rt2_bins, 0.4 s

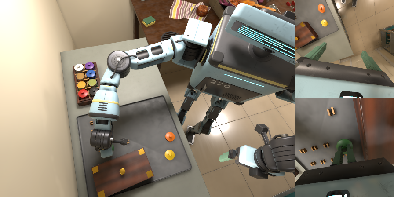R 539 -467 53, -1 0 -100, 81 58 -1, 14. L 481 20 356, 0 -1 -100, 0 100 -1, 110. Base. Camera 656 -293 946, -45 -8 -89, -32 94 8

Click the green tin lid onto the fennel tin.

0 95 102 180 128 128 128 255 128 128 128 128 128 128 0 128 128 128
